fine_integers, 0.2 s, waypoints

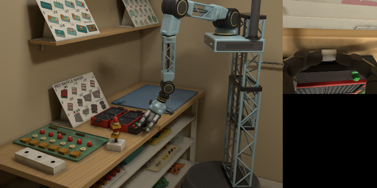R 554 296 29, 35 -6 -94, 44 89 11, 24, tips 0 -26 159, 30 126 155, 0 21 161, -30 126 155. Camera 612 2224 825, 0 -96 -29, -100 0 0
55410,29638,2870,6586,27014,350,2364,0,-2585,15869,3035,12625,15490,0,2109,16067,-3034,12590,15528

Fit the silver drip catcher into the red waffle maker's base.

55926,29316,2849,6596,27010,374,921,0,-865,14870,3034,12686,15454,0,-624,14370,-3034,12615,15530
